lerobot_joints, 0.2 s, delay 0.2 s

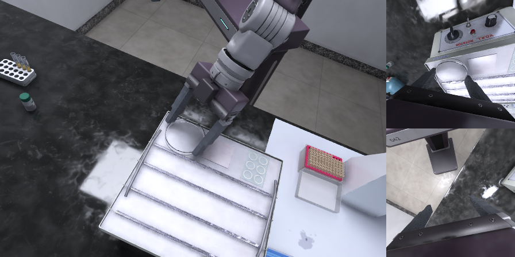R joints -33 26 75 0 79 33, 405 34 1147, 0 0 -100, 0 100 0, 110. L joints 41 27 99 23 31 -44, 463 472 1068, 44 12 -89, -26 97 0, 85. Torso joints 716. Camera 633 707 1511, -36 -45 -82, -90 39 18
{"right_j1.pos": -32.7, "right_j2.pos": 26.3, "right_j3.pos": 74.7, "right_j4.pos": 0.0, "right_j5.pos": 79.1, "right_j6.pos": 32.7, "right_grip.pos": 100, "left_j1.pos": 41.3, "left_j2.pos": 26.9, "left_j3.pos": 99.2, "left_j4.pos": 22.9, "left_j5.pos": 31.1, "left_j6.pos": -43.8, "left_grip.pos": 77, "t1.pos": 715.6}

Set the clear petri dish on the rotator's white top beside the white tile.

{"right_j1.pos": -32.6, "right_j2.pos": 26.1, "right_j3.pos": 74.9, "right_j4.pos": 0.0, "right_j5.pos": 79.0, "right_j6.pos": 32.6, "right_grip.pos": 100, "left_j1.pos": 41.2, "left_j2.pos": 26.9, "left_j3.pos": 99.1, "left_j4.pos": 22.5, "left_j5.pos": 31.3, "left_j6.pos": -43.4, "left_grip.pos": 91, "t1.pos": 715.5}
